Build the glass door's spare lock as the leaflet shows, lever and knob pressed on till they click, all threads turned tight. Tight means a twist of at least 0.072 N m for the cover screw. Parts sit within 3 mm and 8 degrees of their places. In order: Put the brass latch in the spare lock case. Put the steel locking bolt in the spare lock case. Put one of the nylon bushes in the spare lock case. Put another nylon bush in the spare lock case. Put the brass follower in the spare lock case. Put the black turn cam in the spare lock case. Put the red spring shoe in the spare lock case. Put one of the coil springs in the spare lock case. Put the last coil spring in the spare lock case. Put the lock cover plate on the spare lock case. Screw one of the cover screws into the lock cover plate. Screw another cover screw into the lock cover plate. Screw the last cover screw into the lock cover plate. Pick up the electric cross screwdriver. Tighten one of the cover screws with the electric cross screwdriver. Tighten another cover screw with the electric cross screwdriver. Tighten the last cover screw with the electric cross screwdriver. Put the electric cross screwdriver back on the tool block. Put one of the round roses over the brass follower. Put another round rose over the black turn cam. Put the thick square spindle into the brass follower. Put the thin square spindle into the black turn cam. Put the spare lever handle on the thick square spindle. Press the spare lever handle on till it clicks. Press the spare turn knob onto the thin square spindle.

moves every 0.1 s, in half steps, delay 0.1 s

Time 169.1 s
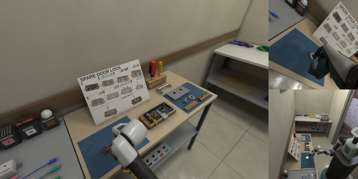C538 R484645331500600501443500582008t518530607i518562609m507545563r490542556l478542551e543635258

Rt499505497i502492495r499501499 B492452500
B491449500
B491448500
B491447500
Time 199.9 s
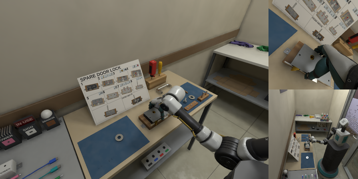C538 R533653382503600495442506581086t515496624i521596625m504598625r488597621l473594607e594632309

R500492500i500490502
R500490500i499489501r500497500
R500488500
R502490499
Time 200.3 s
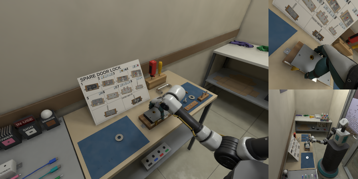C538 R533652382503600495442506581085t516497625i521597625m504598625r487597621l473594607e594632309

R500494497t500516501r501496500
hold
R500498497
hold
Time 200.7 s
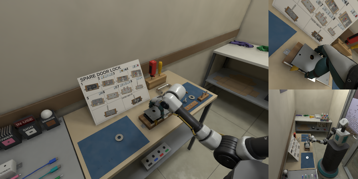C538 R533651382503600495442506581084t516498625i521597625m504597625r488597621l473594607e594632309

Rt499515501i500489502
hold
hold
hold
hold
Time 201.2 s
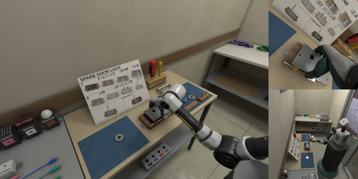C538 R533650382503600495442506581084t516498625i521597625m504597625r488597621l473594607e594632309

Rt498515501
R502502496
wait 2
R500500497
hold
R500502497t499513501i500489501
R499504496
R501506494t499512501i500491501
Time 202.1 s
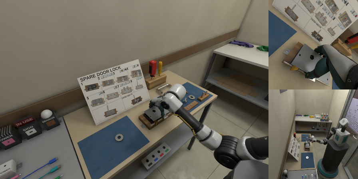C538 R533651382503600495442506581084t515498625i521597625m504597625r488597621l473594607e594632309

R501508494t499511501
hold
hold
Rt500510501m500498500
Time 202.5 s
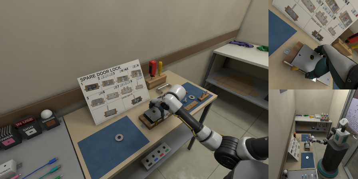C538 R533652382503600495442506581085t515498625i521597625m504598625r488597621l473594607e594632309

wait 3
R499504496
R499506496
R501506494
R501508494
hold
R501510494
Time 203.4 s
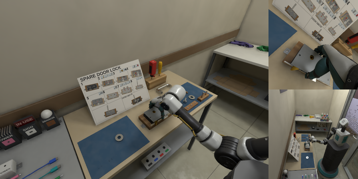C538 R533652382503600495442506581085t515497625i521597625m504598625r488597621l473594607e594632309

R502510496
R502512496
R500512497
R499512496
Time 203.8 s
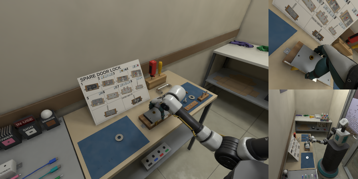C538 R533653382503600495442506581086t514497624i521597625m504598625r488597621l473594607e595632309

hold
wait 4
R499500498500500500500t502512501i500492501m500499500r500496501
hold
hold
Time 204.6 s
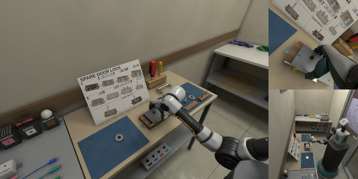C538 R533653382503600495442506581086t515496624i521597625m504598625r488597621l473594607e595633308

hold
R499500498
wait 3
Rt501508501i500495501r500498500
Rt500502500i500499500r500499500
Rt500499500i500501500m500501500r500501500l500501500
Rt500497500i500503500m500504500r500504500l500503499
Rt500495500i500506500m500506500r500506500l500505497
R500502497t500495500i500506500r500507500l500507497
hold
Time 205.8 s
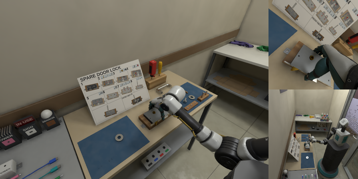C538 R533653382503600495442506581096t515490624i521604625m504603625r488603621l473599605e595633308

Rt501500500
hold
R500498497t500501500i500501500r500500501l500501500
R500494497
R500490497
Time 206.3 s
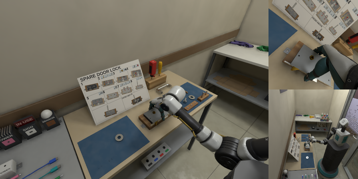C538 R533653382503600495442506581096t515490624i521603625m504604625r488605621l472603603e595633308

R500486497
R499480498
R499472498
R499464498
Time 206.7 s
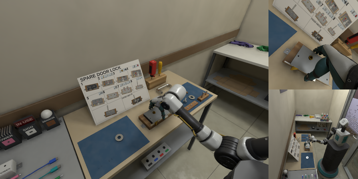C538 R534650382503600495442506581096t515490623i521604625m504604625r488605622l473601604e594632309

R500458497
R500462497
R499474498
R499488498499500498500
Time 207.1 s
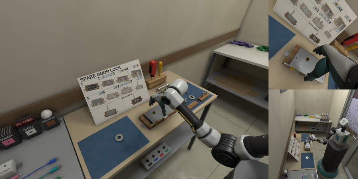C538 R533642382503600495442505581096t515490623i521604625m504604625r488605622l473601604e592631311

hold
hold
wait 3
Ri499500500m500492500r500497500
Rt500499500i497501500m500471494r499477499l500491504
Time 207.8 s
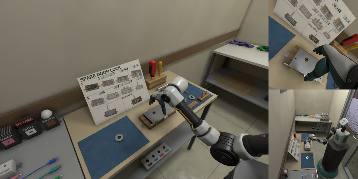C538 R533641382503600495442506581096t515490623i521604625m504604625r488605622l473601604e591630312

Rt500498500i495501499m501449473r501448483l503463503
Rt500498500i495501499m502451458r502443458l506441481
Rm504471458r502462447l506450455
Rm502491476r501487463l503477456
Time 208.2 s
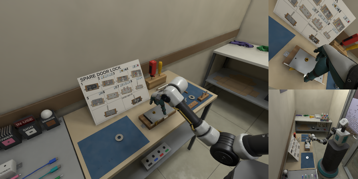C538 R533641382503600495442506581072t515488623i516602625m506548592r489545593l478549598e591630312

Rm500498493r501498485l500498477
Rm500500497r500500496l500502493
Rl500501497
R502500499t500504501i500498501l501500496
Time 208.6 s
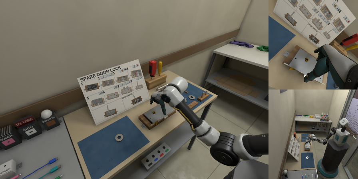C538 R533641382503600495442506581070t515488623i515602625m506544575r490540567l478539562e591630312

R534506510503518500500t500515501i500488501r500500499
R581514522503542500500t500515500
R612520532506558501500t500512497i500490496
R620520536506564501500t500509491i500491489
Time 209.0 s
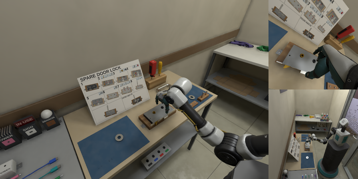C538 R544642385502600495458505591050t515502624i515591626m506544575r490540566l479539560e596632312

R620520536507564500500t501512483i501489482
R619520534506564498500i501490486
R616520534504564499500t501511491i501490493
R618520535504564499500t501510497i501490498
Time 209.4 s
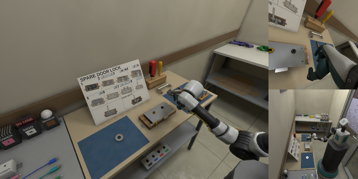C538 R571647394500600499508501600028t516517607i516576608m506544575r490540566l479539560e620633318

R598516529504554499500t501512499i501488500
R575512522504540499500t501509500i501495500
R548508512504526499500i500495500
R532506506502518499500t500503500i500497500
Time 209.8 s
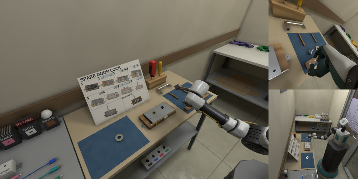C538 R587649399500600502536498593012t517528607i517566608m506544575r490540566l479539560e630631322

R518504504502512499500t499495499i500498499
Rt499495500i500498500
Rt500499500
Rt501503499i501497499m500500499r500500499l500500499
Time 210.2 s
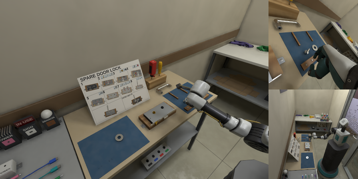C538 R590650400501600503542497591013t517526607i518563608m506544575r490540566l479539560e633630323

Rt500501500i500499500
Rt500501500i500499500r500500501l500500501
Rt500503499i500497499m500500499r500500499l500500499
Rt500501500i500500499m500500501r500500501l500500501
Rt500501500i500501500m500500501
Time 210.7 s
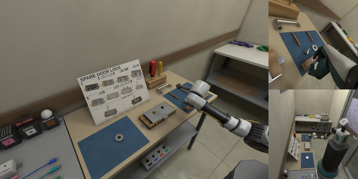C538 R590650400501600503542497591009t517529606i518562608m506544573r490540566l479539559e633630323

Rt500501501
hold
hold
R497502500
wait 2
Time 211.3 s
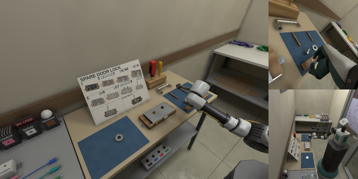C538 R590650401501600503542497591007t517531607i518562608m506544574r490540566l478539560e633630323

hold
R499516496
R498532494
R496544495
R496542495497500500500
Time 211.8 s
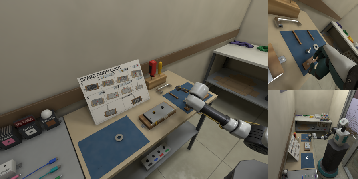C538 R589654400501600503542497591007t517531607i518562608m506544574r490540566l478539560e633631321

R498532497
R499524496500500500500
R499518498
R499516498
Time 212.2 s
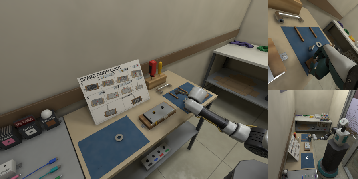C538 R589660400501600502542498591007t517531607i518562608m506544574r490540566l478539560e632632318

R500512500
R499510498
R499508498
R499508498
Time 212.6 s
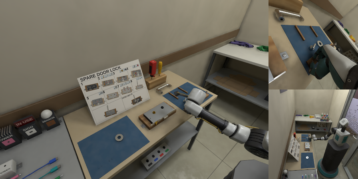C538 R589662400501600502542498591007t517531607i518562608m506544574r490540566l478539560e632633318

hold
hold
Rt500505500i500495500
hold
hold
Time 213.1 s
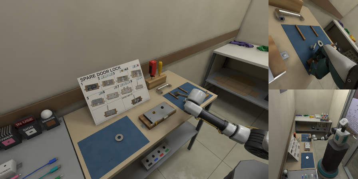C538 R589663400501600502542498591004t517533606i518560608m506544574r490540566l478539560e631633317

Ri500495500
Rt500501500
Rt500498500i500495500
Ri500499499
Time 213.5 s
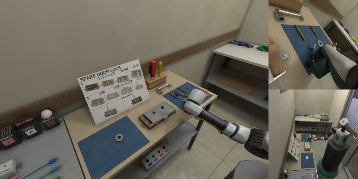C538 R589662400501600502542498591000t517536607i519556608m506544574r490540566l478539560e632633317

Rt501502498i501497498m500500498r500501498l501500498
Rt501504498i501496498m500500497r500500497l501500497
Rm500500497
Rt500503499m500500497r500500497l501500497
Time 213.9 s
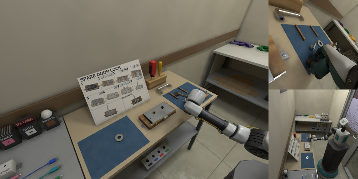C538 R589663400501600502542498591000t518535606i519555607m506544572r490540564l479539558e632633317

Rm500500497r500500497
Rm500500497l500500498
Rm500500497r500500497l500500498
R499498498
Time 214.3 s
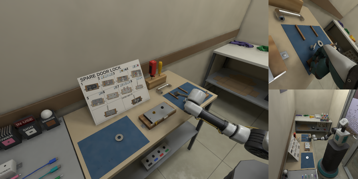C538 R589663400501600502542498591000t517535606i519555607m506544568r490540561l479539555e632633317

R499494498m500500497r500501498l500501498
R499484498
R499472496
R496468478496486501500t500504498i500496498m500501499r500501499l500501499
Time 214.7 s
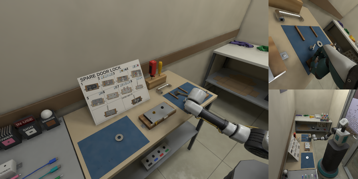C538 R589659399501600502542498591000t517535606i519554607m506544565r490541559l479540553e632632318

R488474447490462503500
R478480429487444502500
R466484430487436502500r499501499
R452484448490434503500
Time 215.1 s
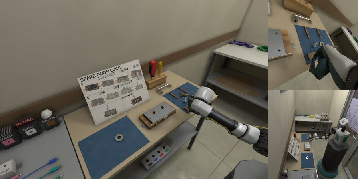C538 R585654388501600495510505599000t517535606i519554608m506545564r490541558l478541552e641631316

R439486471495434504500
R422486495499434506500
R406486517502436506500
R408488527504446505500
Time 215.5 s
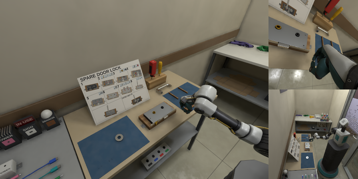C538 R573652384501600493470507595000t517535606i519554608m506545564r490542557l478541552e640632316

R427490529505458504500
R451494521505472504500
R465496516504482505500
R479498508502490503500
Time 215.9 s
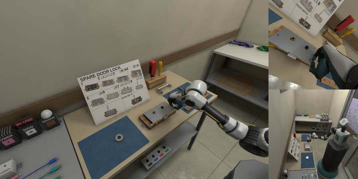C538 R560650390500600496445504583000t517535606i519554608m506545564r490542557l478541552e627632320

hold
R497502500500498500500
hold
hold
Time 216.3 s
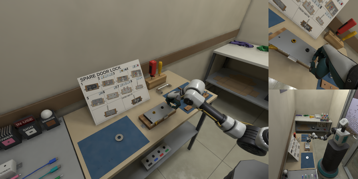C538 R558650391500600496442503581000t517535606i519554608m506545564r490542557l478541552e625632321

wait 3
R500502497
R500504497
R499508498
R499508498502502499500
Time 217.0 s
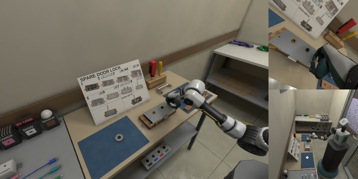C538 R558650391499600496442503581000t517535606i519554608m506545564r490542557l478541552e626632321

R499508498
hold
R499504498
R499504498
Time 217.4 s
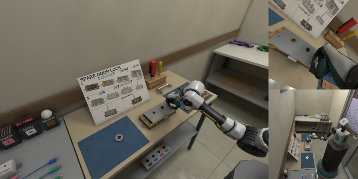C538 R558651391500600497443503582000t517535606i519554608m506545564r490542557l478541552e625632320

hold
hold
R500502497
R500504497
hold
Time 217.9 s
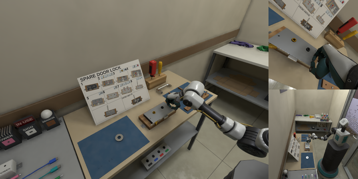C538 R558652391500600497443503582000t517535606i519554608m506545564r490542557l478541552e625632320

R499500498
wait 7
R499500498
hold
R498500501
hold
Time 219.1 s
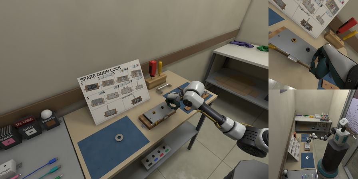C538 R558651391500600497443503582000t517535606i519554608m506545564r490542557l478541552e625632320

hold
R499502498
hold
R500504497
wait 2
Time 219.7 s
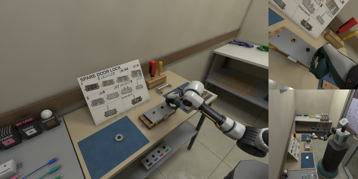C538 R558652391500600497443503582000t517535606i519554608m506545564r490542557l478541552e625632320

R499500498
hold
hold
R499502498
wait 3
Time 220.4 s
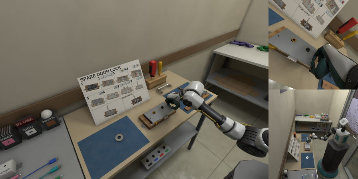C538 R557652391500600497443503582000t517535606i519554608m506545564r490542557l478541552e625632320

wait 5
Rt501504499
R499500498
R499498498
R498498497
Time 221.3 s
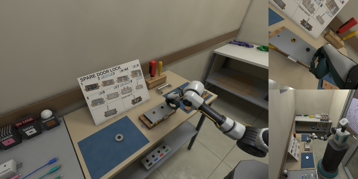C538 R557651391500600497443503582000t518535607i519554607m506545564r490542557l478541552e625632320

hold
R498502497
hold
hold
R500502497
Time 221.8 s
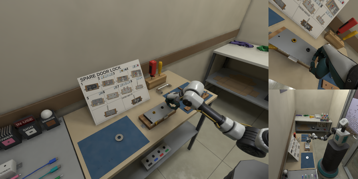C538 R557651391500600497443503582000t518535607i519554607m506545564r490542557l478541552e624632320

hold
R499504498
hold
R499500498
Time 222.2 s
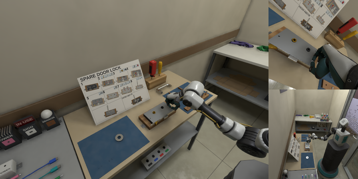C538 R557652390500600497443503582000t518535607i519554607m506545564r490542557l478541552e624632320

hold
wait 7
R499500498
R498500501
hold
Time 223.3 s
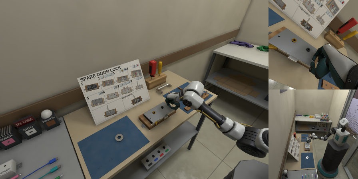C538 R557651391500600497443503582000t518535607i519554607m506545564r490542557l478541552e624632320

R500502500
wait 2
R499502498
R499504498
hold
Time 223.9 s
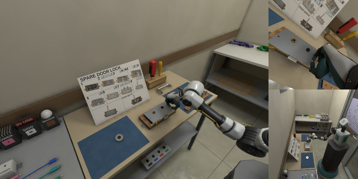C538 R557651391500600497443503582000t518535607i519554607m506545564r490542557l478541552e624632320

R499500498
hold
hold
hold
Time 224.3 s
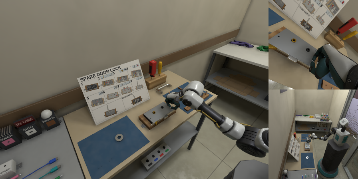C538 R557651391500600497443503582000t518535607i519554607m506545564r490542557l478541552e624632320

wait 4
R502500499
R503500498
R506500498t500505497
R503502498
